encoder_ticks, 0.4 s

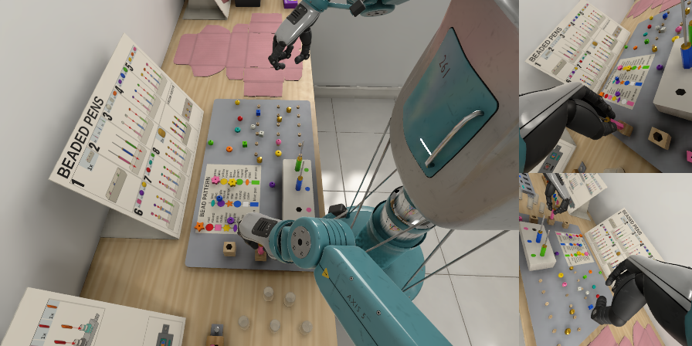R joints 23 46 -17 138 49 -89 20, 388 -209 212, 0 0 -100, 87 50 0, 15, tips 17 26 106, 17 68 108, 6 44 74. L joints 81 57 -108 115 36 -40 54, 447 195 89, 0 0 -100, -86 51 0, 6, tips 15 -34 124, 24 -54 125, 7 -56 126. Torso joints 360. Base. Camera 438 398 660, 2 -55 -84, -100 -3 -1
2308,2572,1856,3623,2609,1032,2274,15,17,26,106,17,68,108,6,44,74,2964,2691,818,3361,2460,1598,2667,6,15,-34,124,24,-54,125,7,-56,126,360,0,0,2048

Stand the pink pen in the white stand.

2307,2573,1856,3623,2609,1032,2274,15,17,26,106,17,68,108,6,44,74,2988,2692,801,3369,2467,1597,2673,0,15,-40,124,23,-53,125,7,-54,125,360,0,0,2048
